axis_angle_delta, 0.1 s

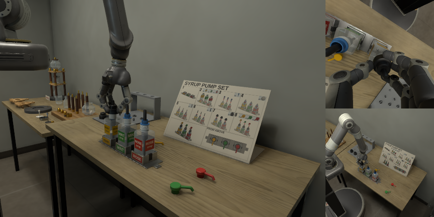R 401 -14 162, -8 10 -99, -61 78 13, 38, tips 0 -25 175, 30 15 175, 0 36 179, -30 14 174. Base. Camera 88 -882 381, 52 82 -23, 85 -53 3

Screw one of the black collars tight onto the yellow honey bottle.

position: -0.1 0.3 -0.1; rotation: -0.16 -0.98 -0.09 0.2; gripper: 2.3; thumb: 0.0 2.3 -0.9; index: 0.0 -0.6 -0.2; middle: 0.0 -3.3 -1.1; ring: 0.0 -0.1 0.0
base: 0.0 0.0 0.0
